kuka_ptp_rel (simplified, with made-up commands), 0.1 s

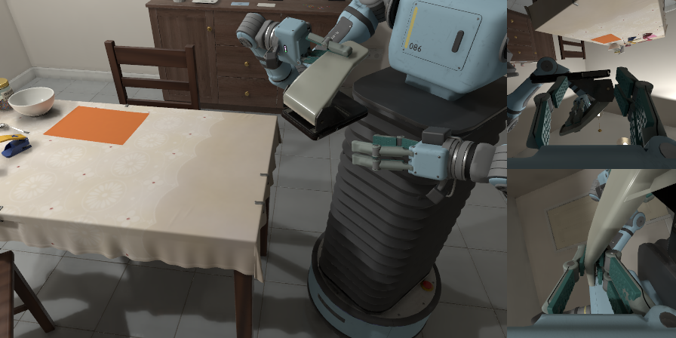R joints 41 13 102 113 -96 -109, 361 -47 404, -24 97 -1, -31 -9 -95, 13. L joints 24 24 111 94 -87 -50, 401 89 275, 15 -94 -29, 99 13 10, 69. Torso joints 326. Camera 925 398 666, -48 -62 -62, -80 61 1

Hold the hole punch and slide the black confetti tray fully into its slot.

R: GRIP(0.2)
L: PTP_REL {A1 -0.25, A2 1.59, A3 -0.43, A4 1.55, A5 0.64, A6 -0.45}
L: GRIP(99.0)
